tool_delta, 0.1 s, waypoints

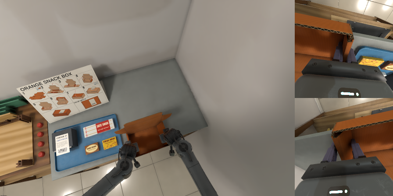R 115 940 120, -5 99 16, -95 0 -31, 46. L -103 954 51, -5 99 16, -95 0 -32, 13. Base. Head 12 68. Camera 976, 0 93 38, 100 0 0

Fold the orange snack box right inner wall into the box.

R502497512500500500499 L503503506500499501487 B500500500 E499500
